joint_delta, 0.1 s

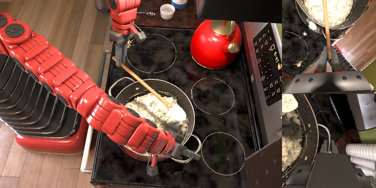R joints 10 28 13 2 34 -19 -102, 835 -447 1037, 71 2 -71, 59 -56 58, 12. L joints 23 36 -32 2 -152 33 11, 571 -146 1108, -9 -21 -97, -59 -77 22, 11. Torso joints 766. Camera 677 -659 1784, -3 49 -87, 100 7 0

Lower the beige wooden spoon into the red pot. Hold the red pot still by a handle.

R494503505500498496494488 L370502548487512506590489 T495
